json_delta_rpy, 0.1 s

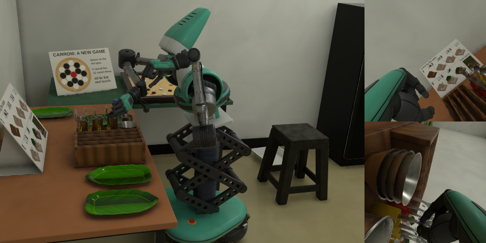R 506 103 130, 90 1 -44, 2 100 6, 0, tips 15 35 124, 16 55 126, 7 44 68, -10 41 60, -21 40 55. L 370 330 350, 47 -9 -88, -87 14 -48, 8, tips 15 -30 125, 15 -63 126, 7 -44 74, -10 -40 66, -21 -39 59. Base. Camera 673 1929 816, -26 -90 -36, -96 26 4

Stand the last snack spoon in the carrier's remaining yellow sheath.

{"right": {"position": {"x": -0.4, "y": 0.1, "z": -1.5}}}
